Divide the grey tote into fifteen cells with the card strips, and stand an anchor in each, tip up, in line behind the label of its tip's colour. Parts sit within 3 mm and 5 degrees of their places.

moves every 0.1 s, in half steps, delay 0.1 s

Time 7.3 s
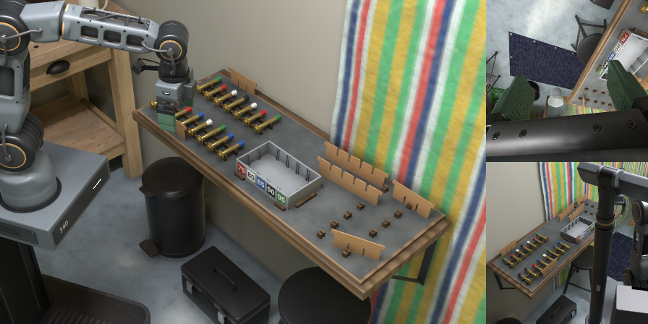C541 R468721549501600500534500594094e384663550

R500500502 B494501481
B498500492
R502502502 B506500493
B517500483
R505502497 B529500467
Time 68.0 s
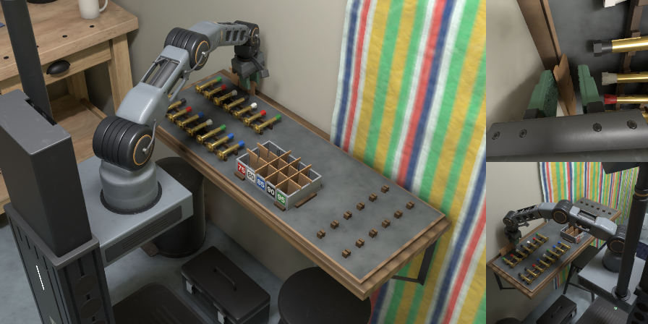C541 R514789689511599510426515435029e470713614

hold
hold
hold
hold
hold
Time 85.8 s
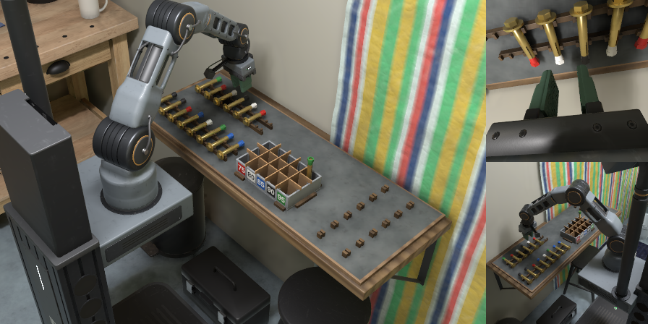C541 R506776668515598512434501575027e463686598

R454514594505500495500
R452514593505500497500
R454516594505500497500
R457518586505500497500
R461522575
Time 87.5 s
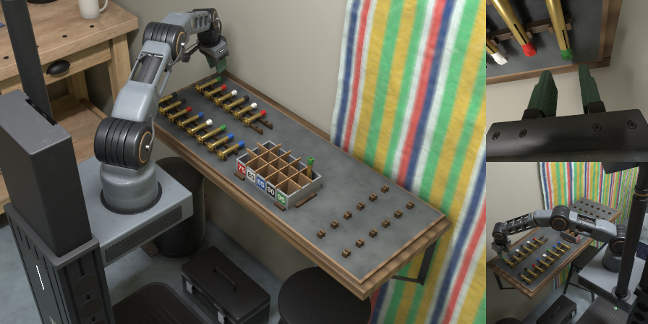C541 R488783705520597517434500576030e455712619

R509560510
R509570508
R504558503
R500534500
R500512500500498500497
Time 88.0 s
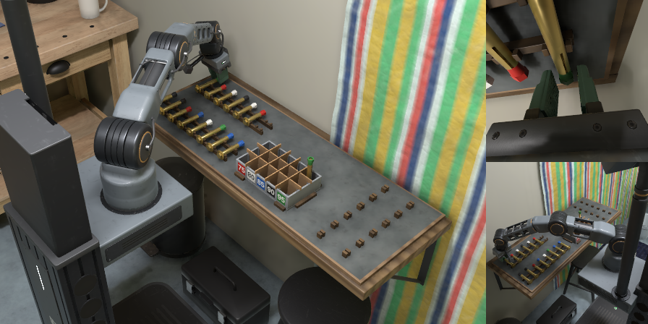C541 R489796707520597517434500575027e457721622

R500500500
R500500500500500500497
R500500500
R500500500500500500497
hold
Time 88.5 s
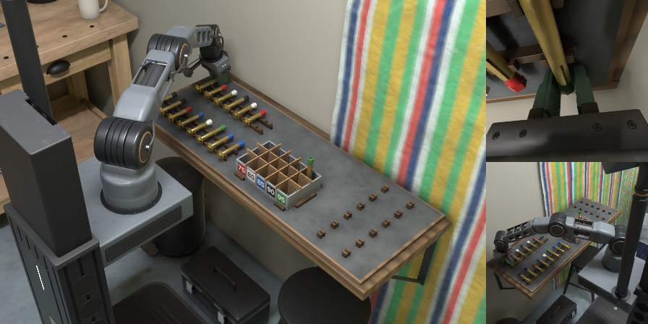C541 R489798707520597517433500575021e457722622

R500500500500500500497
hold
R500498500500500500497
hold
R500496498
R496478497497500506496
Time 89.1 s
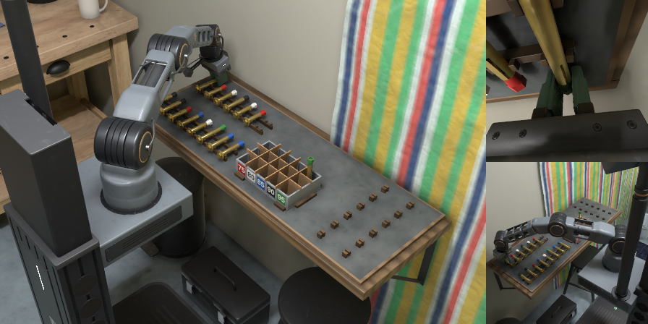C541 R489798707520597517433500574015e457722622

R491458492492500509509
R477436478490500511500
R460424463490500511500
R444432450490500511500
R435450442490500511500
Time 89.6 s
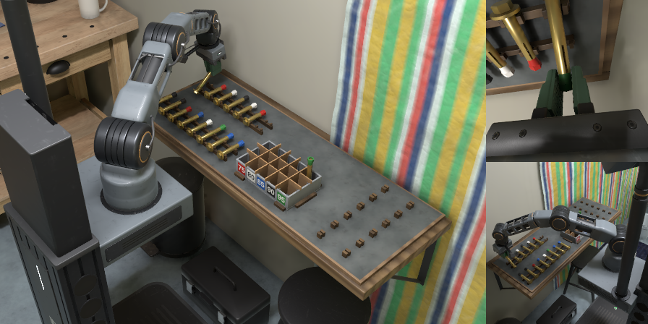C541 R481782700511599510433500574016e454707617

R435474442490502511500
R444492450490502511500
R461500465488500512500
R479504480490500511500
R491504492495500507500
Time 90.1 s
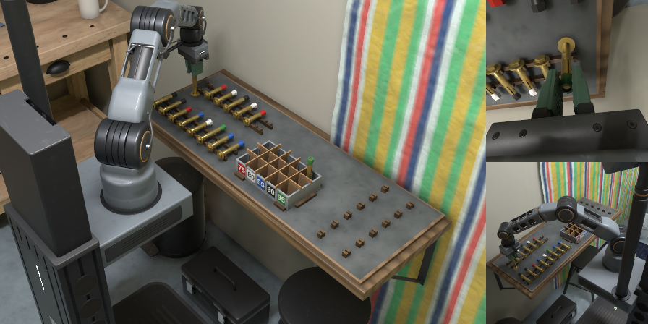C541 R468778689502600502434500575016e450697612

R498502498
hold
hold
R500466500500500500504
R505432495
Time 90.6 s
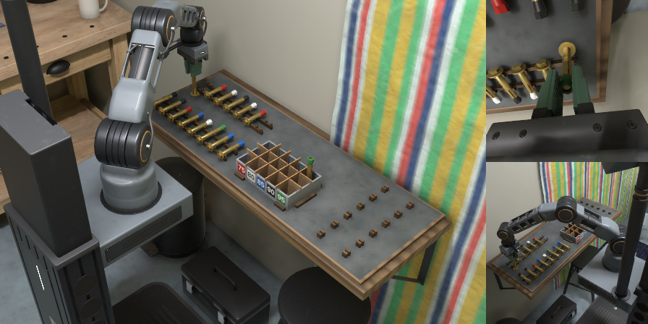C541 R468776688500600500434500575016e450696612

R519422471
R536436443
R547460427
R553482416
R555494412498500502500
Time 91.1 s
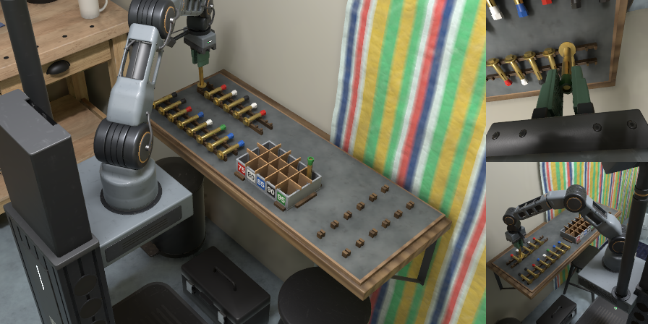C541 R476762675500600501434500575015e451685602

R555496412
R555496412
R556496410
R556496410498500500500
R555498412
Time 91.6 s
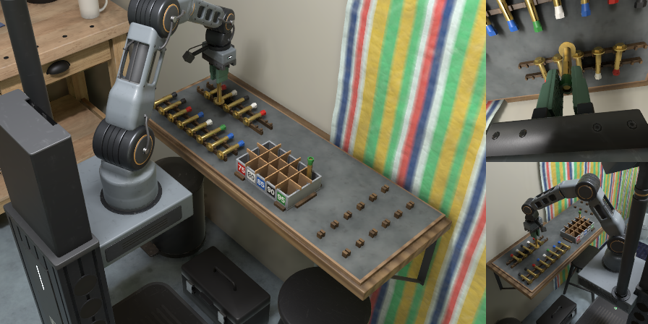C541 R493762649499600500434500575015e456673584

R555498412
R555496412
R558496410498500502500
R558498410
R555498412
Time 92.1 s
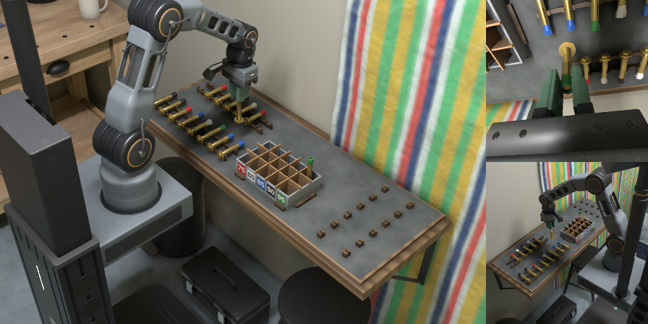C541 R506761627499600499433500575015e458670575

R555496414
R555496414
R555498412
R557498412500502500500
R557498412
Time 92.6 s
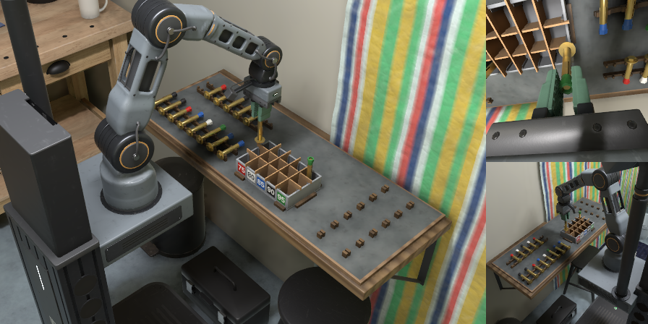C541 R523761600498600499434500575015e461668564

R557498412498500502500
R557496414
R561498415
R563498417
R559498429
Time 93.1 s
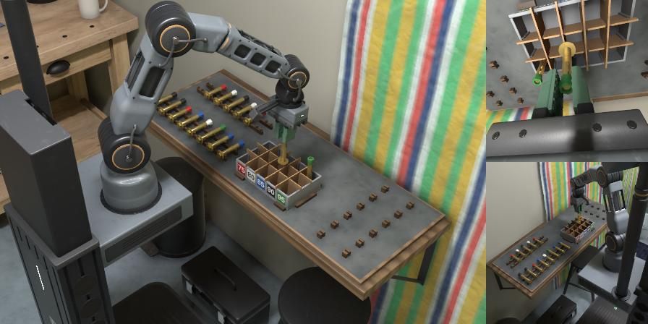C541 R539760577497600498434500575015e469670558

R550500442
R530500467
R512500488
hold
hold
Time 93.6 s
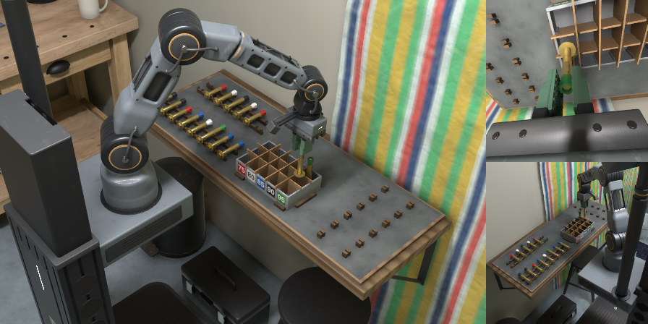C541 R546760568498600497434500575015e473672556

hold
hold
R498498502
hold
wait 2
R500522500
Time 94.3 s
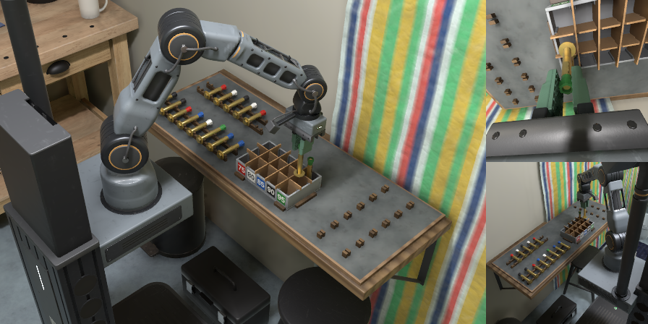C541 R546760568498600497434500575015e473672556

R500544502500500498500
R500562502
R500568500
R500556500
R500534500
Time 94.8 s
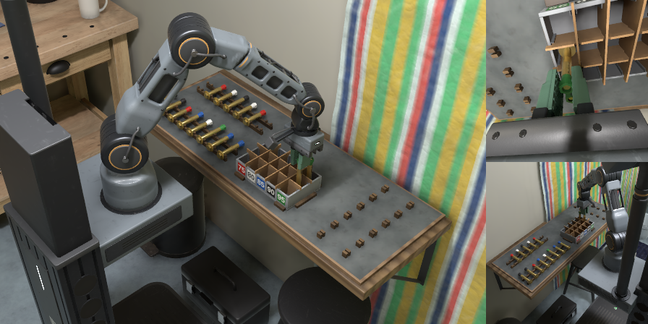C541 R546774569498600498434501575015e478675557

R498514500
hold
R500500500
hold
R500500500500500500510
R500500500500500500508
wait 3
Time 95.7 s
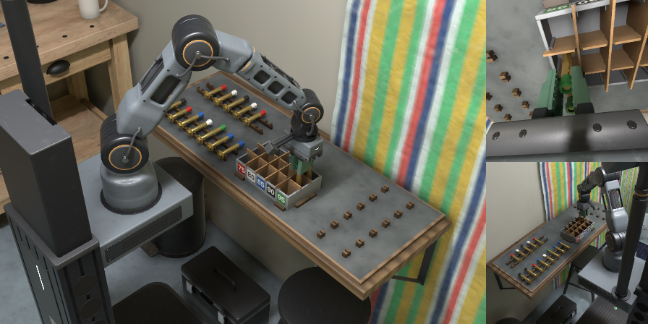C541 R546777569499600498434501575018e480677557

hold
R500494500
R500464502
R494434509
R474442534
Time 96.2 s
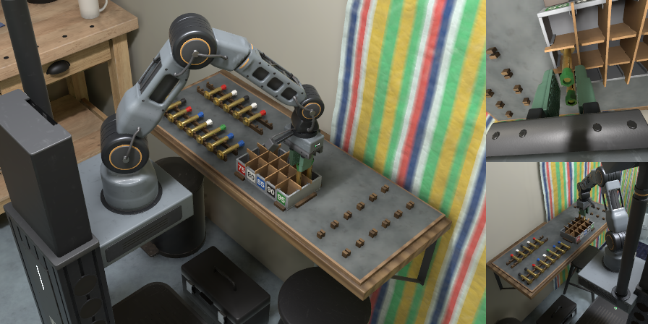C541 R545770569499600498434501575023e477674557

R451470563
R438498577500500500500
R435514582
R436522580502500500500
R436524580502500498504
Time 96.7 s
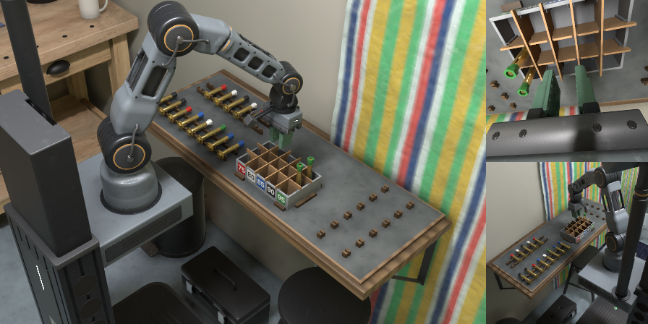C541 R531768587499600498434501575023e468671561

R433522582
R436522580502500500506
R435524582
R435524582502500500507
R435522582
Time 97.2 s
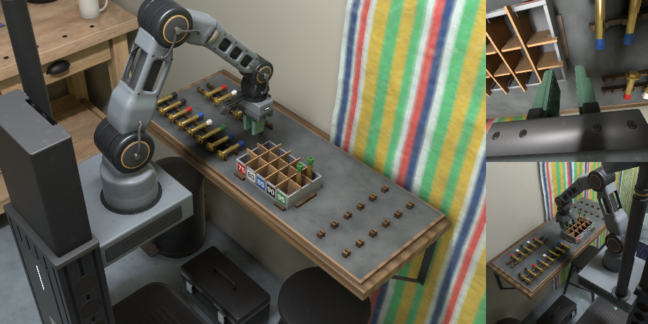C541 R512775612500600499434501575030e463671572

R438522581
R436524580502500500500
R436524580502500498500
R443526572
R454524559
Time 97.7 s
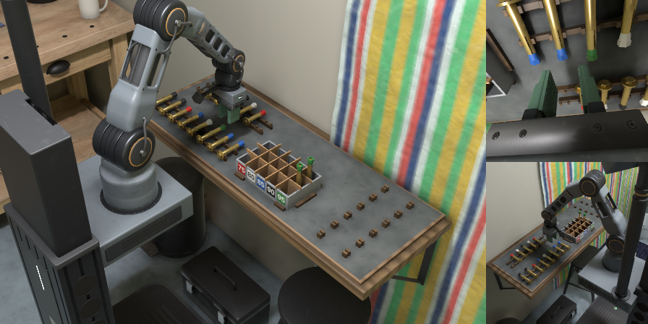C541 R495781633501600500434501575030e459674583

R474516536
hold
hold
hold
hold
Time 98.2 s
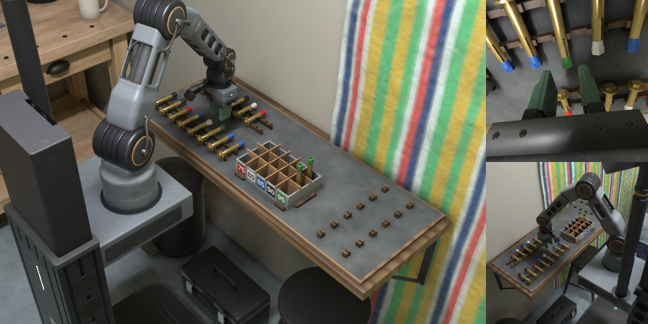C541 R491783638501600500434500575030e459675586

hold
hold
R502500498
hold
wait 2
R505532505500500500497
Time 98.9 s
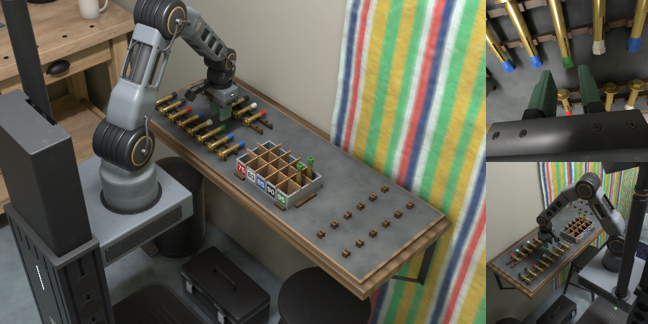C541 R491783637501600500434500575030e459675586

R511562510500500502500
R509572508
R504562503
R500536500
R500512500500500500497
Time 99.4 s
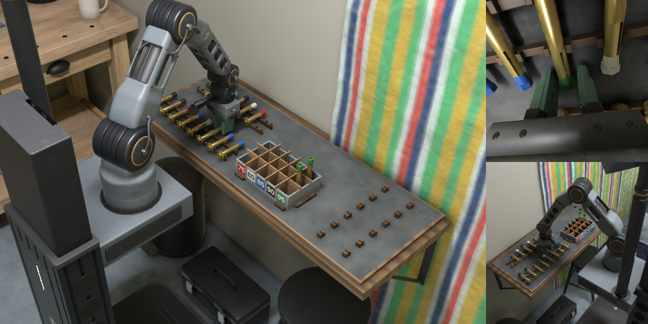C541 R493799639500600500434500575027e465684594

hold
R500498500500500500497
hold
R500500500500500500497
hold
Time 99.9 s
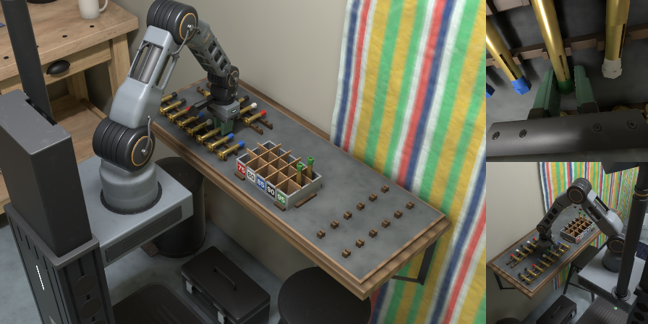C541 R493799639500600500434500575018e465684594

R500500500500500500497
hold
R500500500500500500497
hold
R500496500
R498480498500500500496
R493458493500500500509
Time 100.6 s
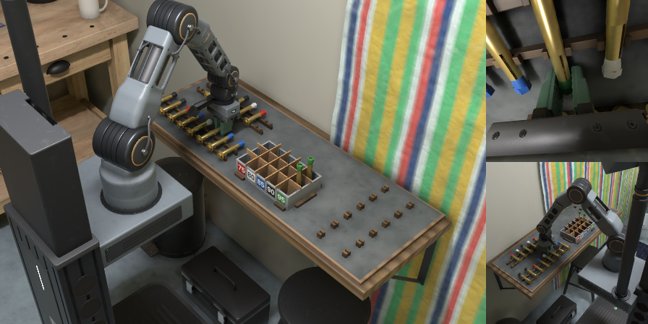C541 R493798639500600500434500575015e464683594

R477434480
R459422465
R444432450
R435452442
R436476445
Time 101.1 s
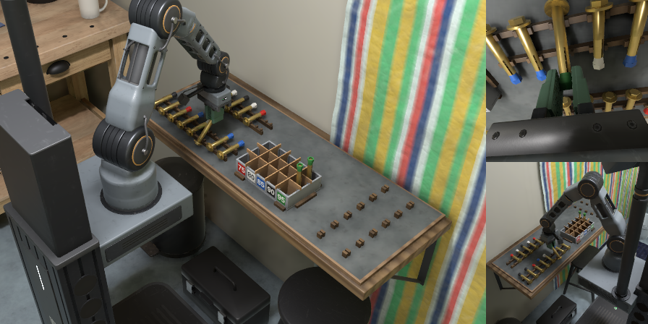C541 R485782632500600500434500575016e455672582

R445492450
R463500465
R481504483
R493504493
hold
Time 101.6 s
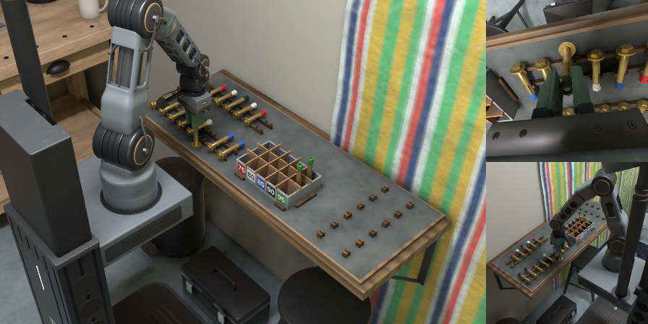C541 R473779621500600500434500575016e447666571

R500502500
hold
R500496500500500500504
R502464500
R506428499
R523418482
